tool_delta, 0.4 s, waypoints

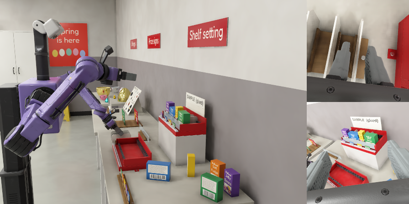R -123 101 1190, 54 17 82, 82 10 -56, 94. L -224 558 1888, 63 76 15, 23 0 -97, 28. Base. Camera 628, 0 18 98, 100 0 0

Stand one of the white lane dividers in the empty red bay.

R500499501 L488501524501500499500 B500500500
